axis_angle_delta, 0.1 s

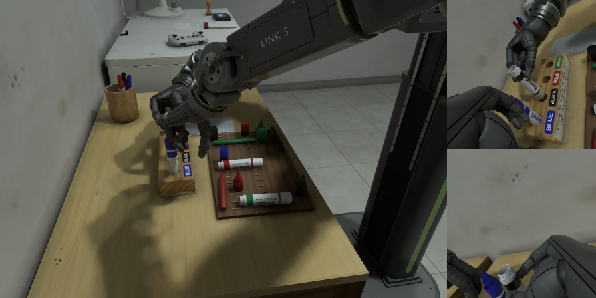R 575 67 873, -9 93 -35, 100 10 0, 8, tips 13 24 104, 13 53 106, 6 38 53, -8 36 48, -18 35 42. L 536 163 868, 0 1 -100, -71 71 0, 31, tips 13 -18 104, 20 -61 106, 6 -61 105, -8 -34 56, -18 -32 50. Base. Camera 555 682 1195, -13 -83 -54, -99 16 -1

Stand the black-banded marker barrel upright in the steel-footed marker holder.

right position: 0.0 0.0 -0.2; gripper: 0.0; thumb: 0.1 0.9 -0.2; index: 0.1 -0.9 -0.2; middle: 0.0 0.0 0.0; ring: 0.0 -0.1 0.1; little: 0.1 -0.1 0.1
left position: 0.0 0.0 0.0; gripper: 3.1; thumb: -0.1 0.0 0.0; index: 0.0 0.0 0.0; middle: 0.0 0.0 0.0; ring: 0.0 0.0 0.0; little: 0.0 0.0 0.0
base: 0.0 0.0 0.0
